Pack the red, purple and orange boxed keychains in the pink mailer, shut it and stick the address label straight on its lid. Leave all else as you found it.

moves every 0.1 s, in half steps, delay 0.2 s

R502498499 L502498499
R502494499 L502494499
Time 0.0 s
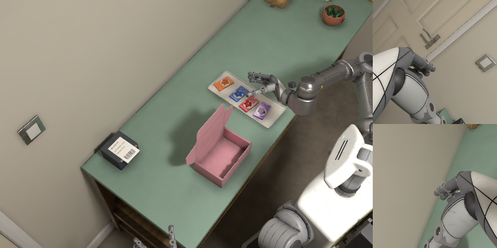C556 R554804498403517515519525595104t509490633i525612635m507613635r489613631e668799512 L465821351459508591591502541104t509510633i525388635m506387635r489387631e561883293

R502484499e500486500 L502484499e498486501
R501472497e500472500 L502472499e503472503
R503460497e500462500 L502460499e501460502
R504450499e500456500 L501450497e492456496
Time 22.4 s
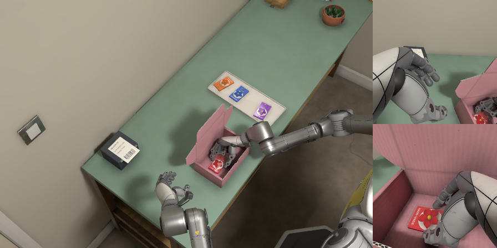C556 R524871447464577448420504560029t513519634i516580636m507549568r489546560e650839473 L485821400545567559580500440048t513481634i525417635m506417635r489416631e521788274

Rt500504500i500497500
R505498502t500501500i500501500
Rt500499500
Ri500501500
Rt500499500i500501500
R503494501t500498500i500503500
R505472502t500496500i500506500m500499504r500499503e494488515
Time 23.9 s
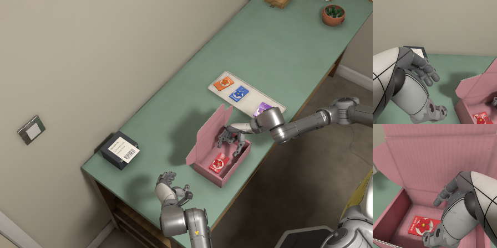C556 R535849453464578448421503561036t513515634i516587636m507547579r489544570e661829487 L485821400545567559580500440048t513481634i525417635m506417635r489416631e521788274

R564480581499496498500r500500501
R561488585500496500500
R560492587500496500500e570436537
R560496587e565430535
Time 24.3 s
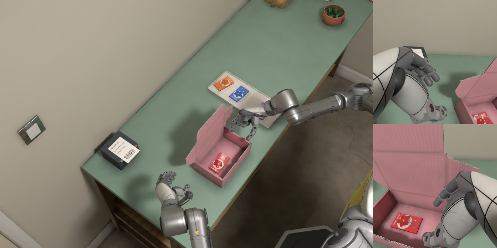C556 R550843470466578448419504559036t513515634i516587636m507547580r489544571e677818496 L485821400545567559580500440048t513481634i525417635m506417635r489416631e521788274

R558498588500498500500e560434528
R556500589500498500500
R554502589500498500500
R554506589500498500500
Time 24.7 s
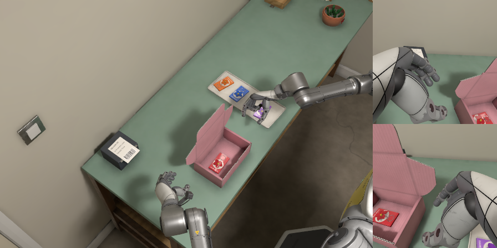C556 R562843489467578447418504557036t513515634i516587636m507547580r489544572e691803502 L485821400545567559580500440048t513481634i525417635m506417635r489416631e521788274

R553508585500496500500
R552514582
R547522575500498500500
R536536555
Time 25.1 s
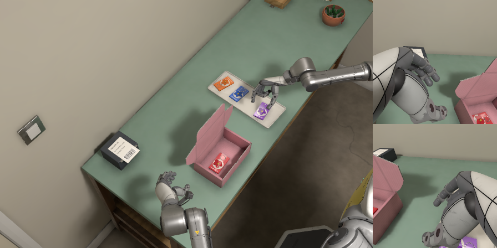C556 R574845508468578446417503555036t513515634i516587636m507547580r489544572e699791505 L485821400545567559580500440048t513481634i525417635m506417635r489416631e521788274

R525544536
R515530518501498497500
R506510504
hold
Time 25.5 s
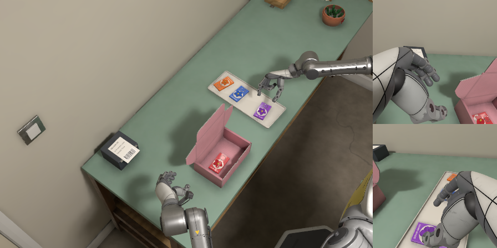C556 R581852519468577445416503554036t513515634i516587636m507547580r489544572e700791505 L485821400545567559580500440048t513481634i525417635m506417635r489416631e521788274

hold
R497526491
R492552482
R489558481
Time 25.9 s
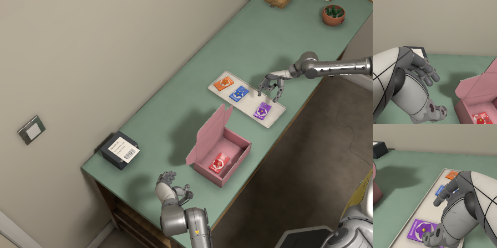C556 R581854520469578446416504554036t513515634i516587636m507547580r489544572e699793504 L485821400545567559580500440048t513481634i525417635m506417635r489416631e521788274

R490552482
R494546483
R495538485
R497520492
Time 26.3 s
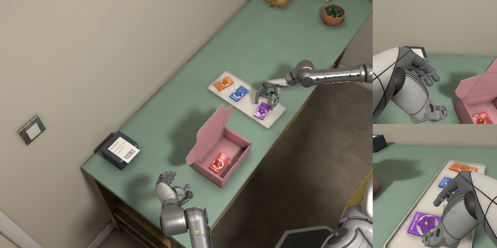C556 R579865516469578445416504554036t513515634i516587636m507547580r489544572e696800503 L485821400545567559580500440048t513481634i525417635m506417635r489416631e521788274

hold
hold
R501500497i500498500
Rt501504500i500495500
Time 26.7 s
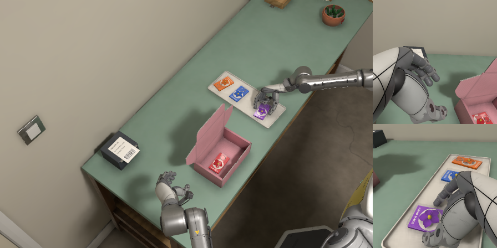C556 R578871514469578446416504554036t513515634i516587636m507547580r489544572e695803502 L485821400545567559580500440048t513481634i525417635m506417635r489416631e521788274

Rt501507500
R502498499t501503500i500495500
R501478497t500498500
R500454494t500502500i500494499r500500499
R488436477t501509499i501490498m500500497r500500497
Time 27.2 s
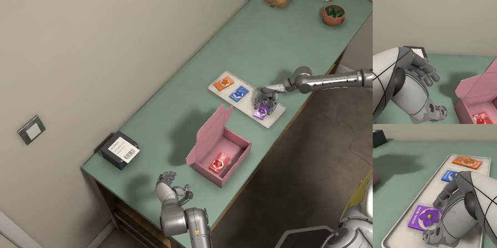C556 R578870514469578446416504554030t513518634i517583636m507547580r489544572e695802502 L485821400545567559580500440048t513481634i525417635m506417635r489416631e521788274

R474428456500502500500t501514498i501488498
R464434438t501514498i501490498m500500496r500500497
R455448425498502501500t501515498i501488498m500500497r500500497
R450460416499504503500t501514498m500500497r500500497
